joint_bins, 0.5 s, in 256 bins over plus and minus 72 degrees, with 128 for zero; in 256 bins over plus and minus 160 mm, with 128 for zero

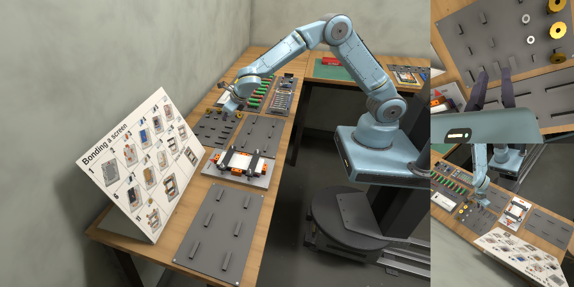R joints -4 39 13 86 -49 44 -133, 699 95 84, 43 -15 -89, -32 -95 1, 25. Torso joints 426. Base. Camera 582 1012 619, 15 -79 -60, -99 -17 -3

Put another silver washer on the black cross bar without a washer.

140 130 126 133 128 115 129 89 128 128 128 128
